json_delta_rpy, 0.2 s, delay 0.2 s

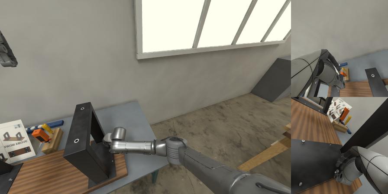R 513 254 737, 0 0 -100, 42 91 0, 22, tips 15 32 135, 26 70 136, 7 70 135, -11 44 71. L 460 404 1382, 0 0 -100, -75 -66 0, 4, tips 17 -36 122, 18 -66 124, 7 -47 80, -11 -44 71. Base. Head -2 37. Camera 141 0 1489, 79 -3 -61, -4 -100 0

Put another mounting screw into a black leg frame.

{"right": {"position": {"x": 0.9, "y": 0.0, "z": 13.4}, "rotation": {"roll": -0.1, "pitch": -4.5, "yaw": 0.0}}}
